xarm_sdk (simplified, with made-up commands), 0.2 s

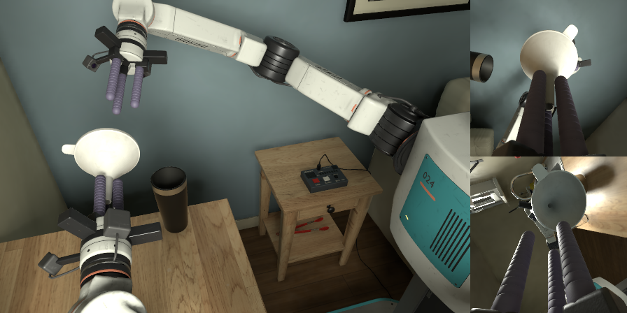R 697 -290 389, 23 89 -40, 44 -46 -77, 36. L 735 -136 320, -1 -100 3, 49 2 87, 16. Camera 639 335 740, -20 -75 -64, -97 26 0
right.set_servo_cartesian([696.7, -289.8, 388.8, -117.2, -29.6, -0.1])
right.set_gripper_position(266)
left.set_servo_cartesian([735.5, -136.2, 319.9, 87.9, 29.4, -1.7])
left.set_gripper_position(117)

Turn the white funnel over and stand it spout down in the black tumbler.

right.set_servo_cartesian([700.1, -276.4, 383.6, -117.2, -29.6, -0.1])
left.set_servo_cartesian([735.4, -136.5, 319.9, 87.8, 29.4, -1.7])
left.set_gripper_position(0)
